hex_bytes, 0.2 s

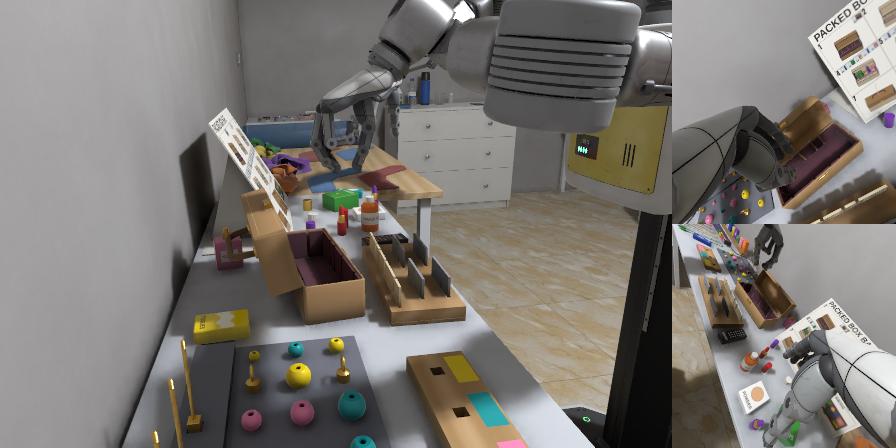R 105 151 1151, 0 100 0, -73 0 -69, 104, tips 9 -10 133, 25 112 135, 7 113 135, -11 113 131. L 11 138 745, 0 100 0, 99 0 12, 18, tips 16 -33 134, 26 -67 135, 6 -67 135, -11 -43 72. Base. Camera 354, -1 31 95, 100 3 0

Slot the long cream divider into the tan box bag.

8008008008008008000008008008008008008008008008008008008007E68858CA80480081DD3680382880C8008008008008008008018007F2800800800
